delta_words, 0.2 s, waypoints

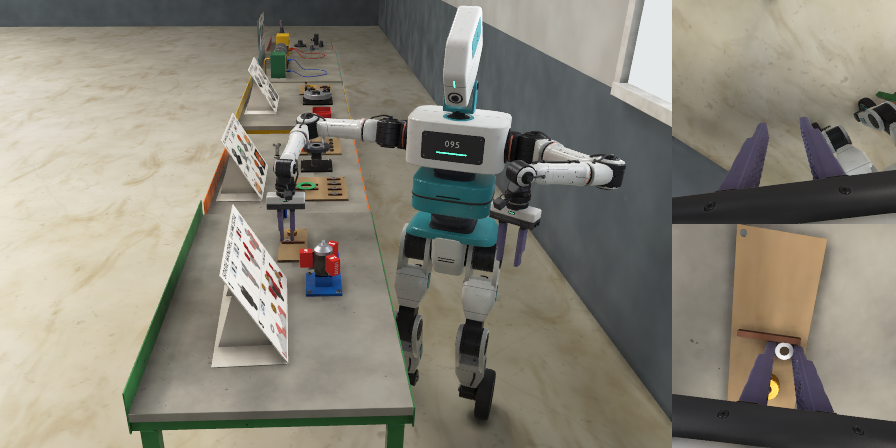R -168 967 1933, 0 100 0, -100 0 -4, 24. L 495 841 1552, 0 100 0, -76 0 65, 43. Base. Camera 989, 0 43 90, 100 0 0

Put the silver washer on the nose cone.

R down 2 away 1 tipaway 0 close 6 L right 0 B500500500
